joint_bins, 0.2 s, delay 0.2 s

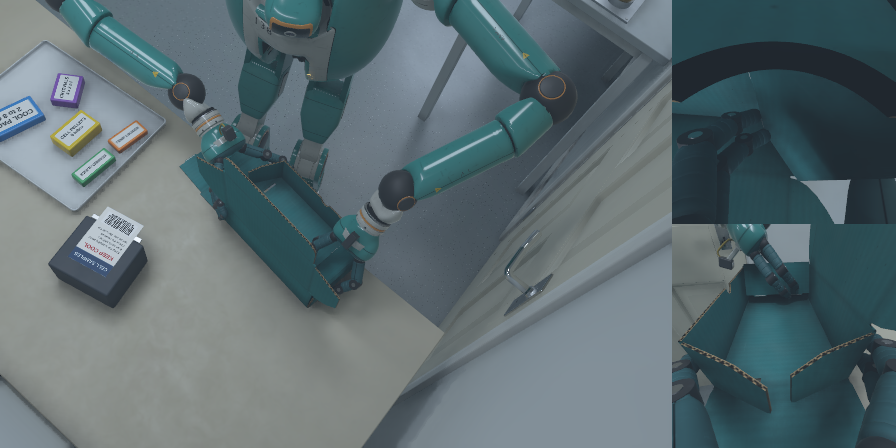R joints 59 45 -73 113 5 -21 146, 453 73 891, 45 83 -34, 88 -47 3, 126, tips 0 -89 136, 12 83 141, -12 81 142. L joints 78 77 -85 105 66 -32 -54, 566 257 888, 55 -29 -78, 43 90 -3, 46, tips 0 37 146, 12 -31 147, -12 -21 147. Torso joints 473. Base. Camera 992 248 1963, -45 0 -89, -34 93 17

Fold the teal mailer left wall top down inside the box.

128 128 128 128 128 128 128 255 128 127 128 128 130 127 128 128 128 127 127 128 128 123 126 130 68 128 124 127 128 131 127 128 129 126 128 128 128 128
